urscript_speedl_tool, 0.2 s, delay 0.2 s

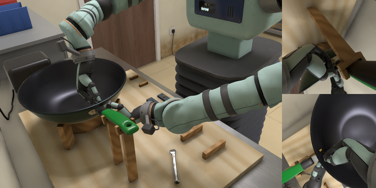R -143 380 546, 58 47 -67, -49 85 17, 0, tips 11 38 104, 18 42 105, 3 41 104. L -132 394 532, -86 -45 24, 38 -88 -28, 1, tips 15 -27 90, 16 -45 92, 5 -36 62. Base. Camera 1397, -4 56 83, 100 7 0

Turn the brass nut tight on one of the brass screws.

speedl(in_tool([0.000, -0.001, 0.002, 0.00, 0.00, 0.00]), a=5) # right
rq_move(255) # right
set_thumb([0.000, 0.000, 0.000]) # right
set_index([0.000, 0.000, 0.000]) # right
set_middle([0.000, 0.000, 0.000]) # right
speedl(in_tool([0.005, 0.007, -0.004, -0.66, -0.37, 1.43]), a=5) # left
rq_move(255) # left
set_thumb([0.001, -0.018, -0.011]) # left
set_index([0.005, 0.012, -0.005]) # left
set_middle([0.005, 0.000, -0.005]) # left
set_base([0.000, 0.000, 0.00])
